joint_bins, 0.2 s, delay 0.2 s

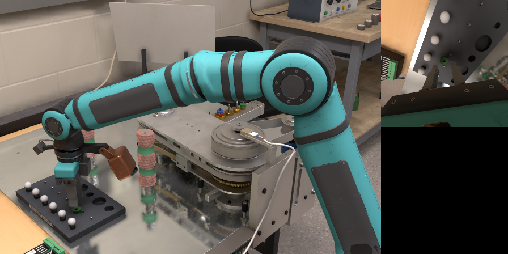R joints 35 20 93 0 66 163, 692 -447 62, 0 0 -100, -31 -95 0, 31. Base. Camera 638 534 730, -22 -87 -45, -97 25 0

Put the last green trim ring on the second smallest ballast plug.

128 129 131 128 124 128 71 128 128 128
